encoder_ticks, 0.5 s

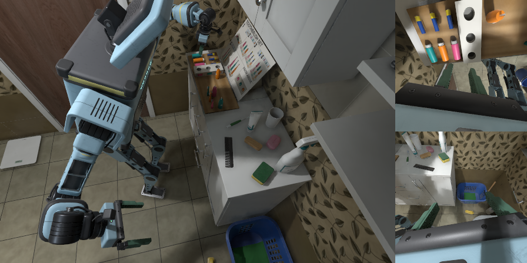R joints -14 34 83 131 -82 95 -41, 240 -516 254, 75 26 -61, 47 -86 21, 110. L joints -6 79 29 119 -94 107 22, 306 492 157, -13 1 -99, -3 -100 -1, 38. Torso joints 472. Base. Camera 416 -622 974, -6 54 -84, 99 13 1
1887,2440,2994,3539,1118,3132,1587,110,1982,2946,2381,3397,978,3262,2295,38,472,0,0,2048

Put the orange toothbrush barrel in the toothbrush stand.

1887,2440,2994,3538,1118,3132,1586,110,1947,3092,2153,3118,1117,3087,2302,38,472,0,0,2048
